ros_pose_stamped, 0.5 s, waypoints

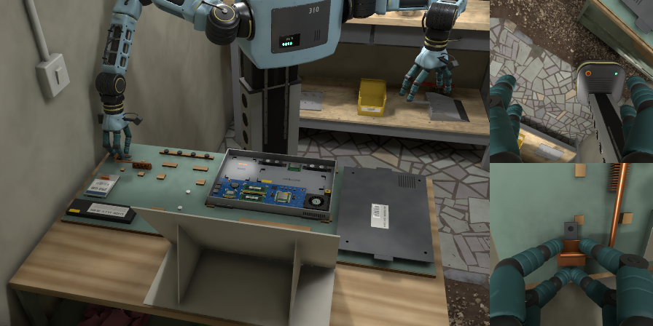R 83 -607 32, 17 -11 -98, 81 -55 20, 16, tips 19 -16 131, 19 16 131, -19 5 129, -19 -6 130. L 415 268 219, 0 0 -100, 0 -100 0, 112, tips 19 66 131, 19 -66 131, -19 -66 131, -19 66 131. Base. Camera 1407 -665 925, -75 27 -60, 36 93 -3
right_pose: {position: {x: 0.0825, y: -0.6072, z: 0.0317}, orientation: {x: 0.878, y: 0.467, z: 0.052, w: 0.089}}
right_gripper: {position: 0.0155}
right_thumb: {thumb_x: 0.0186, thumb_y: -0.0160, thumb_z: 0.1306}
right_index: {index_x: 0.0186, index_y: 0.0157, index_z: 0.1313}
right_middle: {middle_x: -0.0186, middle_y: 0.0045, middle_z: 0.1295}
right_ring: {ring_x: -0.0186, ring_y: -0.0058, ring_z: 0.1299}
left_pose: {position: {x: 0.4147, y: 0.2684, z: 0.2190}, orientation: {x: -1.000, y: 0.000, z: 0.000, w: 0.002}}
left_gripper: {position: 0.1117}
left_thumb: {thumb_x: 0.0186, thumb_y: 0.0661, thumb_z: 0.1310}
left_index: {index_x: 0.0186, index_y: -0.0661, index_z: 0.1311}
left_middle: {middle_x: -0.0186, middle_y: -0.0661, middle_z: 0.1311}
left_ring: {ring_x: -0.0186, ring_y: 0.0661, ring_z: 0.1310}
base: {forward: 0.0000, left: 0.0000, turn_left: 0.000}

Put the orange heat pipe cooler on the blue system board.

right_pose: {position: {x: 0.0946, y: -0.5952, z: 0.0618}, orientation: {x: 0.879, y: 0.467, z: 0.049, w: 0.084}}
right_gripper: {position: 0.0007}
right_thumb: {thumb_x: 0.0186, thumb_y: 0.0006, thumb_z: 0.1238}
right_index: {index_x: 0.0186, index_y: -0.0115, index_z: 0.1182}
right_middle: {middle_x: -0.0186, middle_y: -0.0168, middle_z: 0.1165}
right_ring: {ring_x: -0.0186, ring_y: 0.0159, ring_z: 0.1168}
left_pose: {position: {x: 0.4148, y: 0.2679, z: 0.2191}, orientation: {x: -1.000, y: 0.000, z: -0.001, w: 0.001}}
